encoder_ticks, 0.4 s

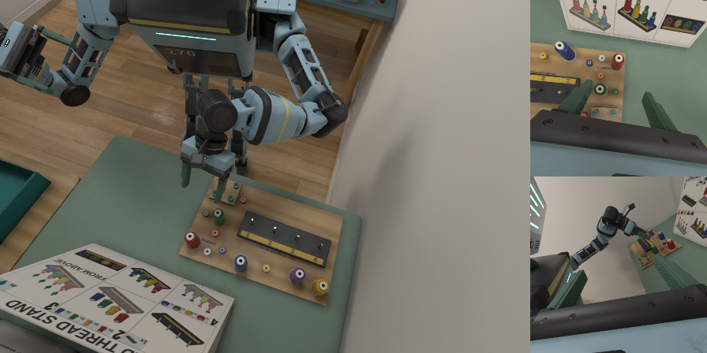R joints 55 33 27 131 -65 87 5, 381 -245 315, 26 96 -11, 89 -28 -36, 110. L joints 106 31 -60 105 -120 92 43, 593 113 171, 48 -18 -86, -35 -94 0, 82. Torso joints 357. Base. Camera 860 259 778, -47 1 -88, -9 99 6
2673,2425,2356,3535,1312,3042,2103,110,3253,2404,1364,3244,686,3098,2537,82,357,0,0,2048

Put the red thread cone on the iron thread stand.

2673,2425,2356,3535,1312,3042,2104,110,3229,2331,1328,3062,635,2995,2444,55,357,0,0,2048
